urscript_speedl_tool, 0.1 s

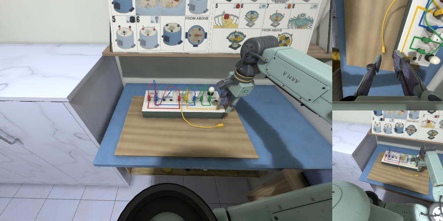R 262 391 410, -2 100 9, -21 -10 97, 32. Base. Camera 1348, 0 72 70, 100 0 0

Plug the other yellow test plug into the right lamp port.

speedl(in_tool([0.010, -0.019, 0.147, 0.19, -0.32, -0.06]), a=5)
rq_move(188)
set_base([0.000, 0.000, 0.00])
